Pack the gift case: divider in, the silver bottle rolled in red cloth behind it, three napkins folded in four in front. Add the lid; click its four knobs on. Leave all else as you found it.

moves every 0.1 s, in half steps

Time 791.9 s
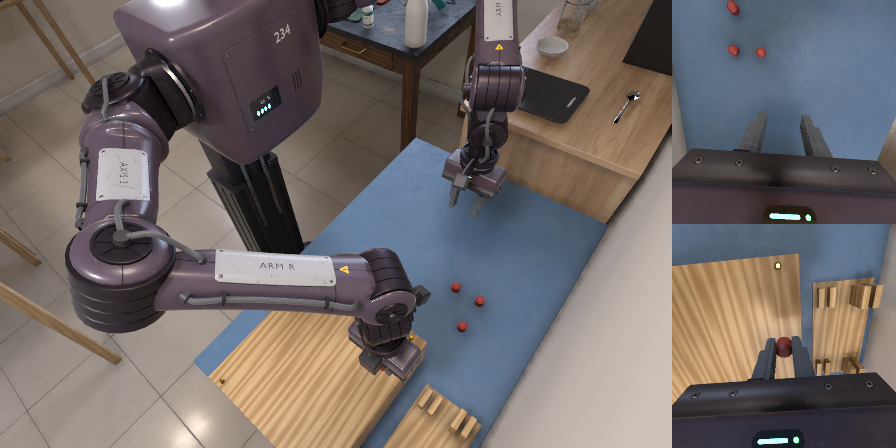C553 R501688308500600500575500434018e436584304 L552683388494600494423500564042e563582460

R455496454 L515516457
R456496451 L513518458501502497500
R452500453 L511522459503502497500
R455502454 L508524458503500497500
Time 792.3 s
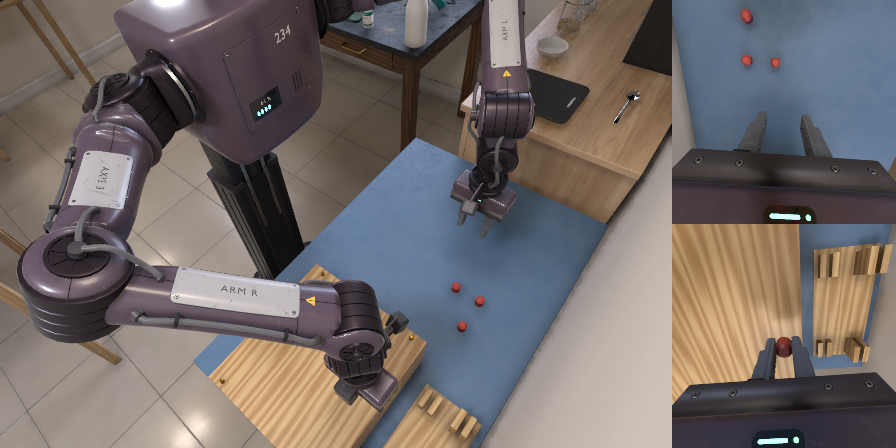C553 R491688297500600500575500434018e426583302 L555688378496600496424499565042e562584448

R455502454 L508526456501500497500
R455502454 L508526458501500497500
R455500454 L509526459503500497500
R458500455e478498498 L507526460503502497500
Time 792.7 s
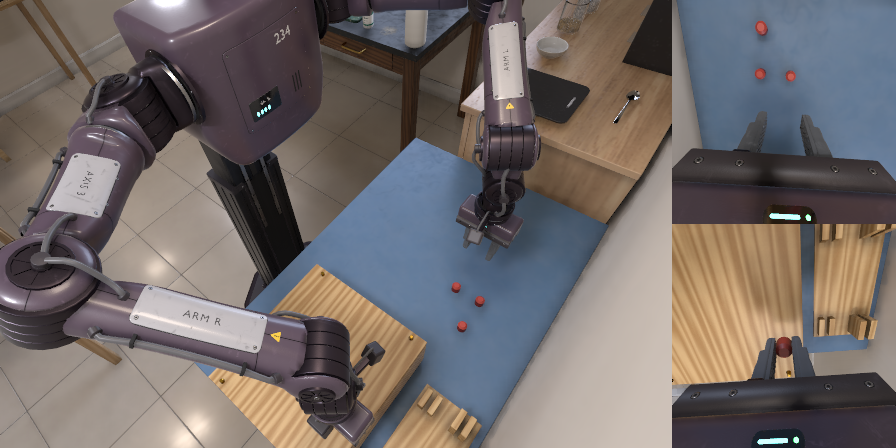C553 R481689286500600500575500434018e418584301 L557694368498600499424499565042e560588436

R458502455e478504498 L508526458
R458502455e473514498 L509528459501500497500
R458504457 L508530462500500496500
R463508463 L506536467
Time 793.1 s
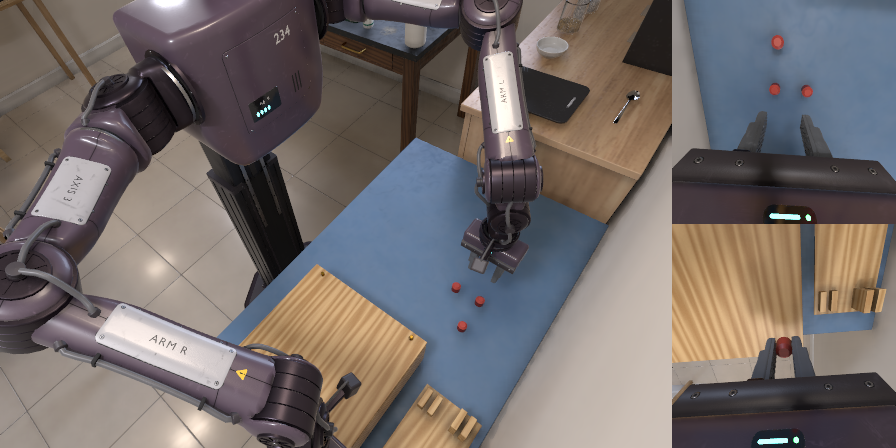C553 R472690275500600500575500434018e411585300 L559701358500600500425500566042e555593424

R471512471 L505544474
R477518477 L504552483500500500500
R482518483 L504552488
R487514490 L501538493
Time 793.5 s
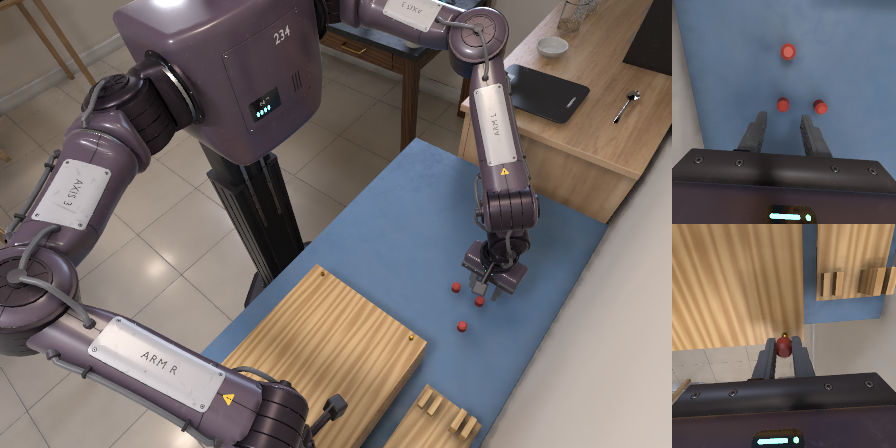C553 R467694270500600500575500434018e409587300 L560712354499600500425499566042e549601417

R491508495 L498522496
L498510501
hold
hold
